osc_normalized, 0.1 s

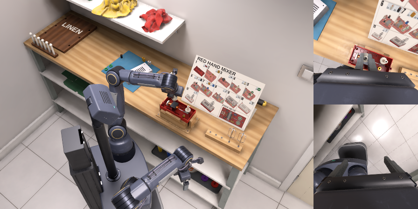R 296 -241 67, 0 0 -100, -1 -100 0, 110. L 409 187 182, 26 35 -90, 79 -61 -1, 12. Base. Camera 17 -838 1484, 17 60 -79, 95 -30 -2

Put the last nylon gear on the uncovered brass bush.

[0.000, 0.000, 0.000, 0.000, 0.000, 0.000, -1.00, 0.044, -0.149, -0.030, 0.000, 0.000, 0.000, 0.85, 0.000, 0.000, 0.000]
